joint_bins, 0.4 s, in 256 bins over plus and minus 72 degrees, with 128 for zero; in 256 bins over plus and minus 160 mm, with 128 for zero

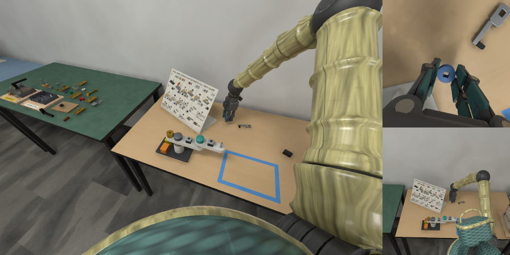R joints 129 31 3 93 -36 -37 100, 768 -463 58, 2 1 -100, -100 4 -2, 33. Torso joints 645. Base. Head -16 45. Camera 129 -24 696, 68 -19 -71, -27 -96 0

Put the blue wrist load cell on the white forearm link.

146 120 119 153 131 137 150 53 129 128 128 128 128 128
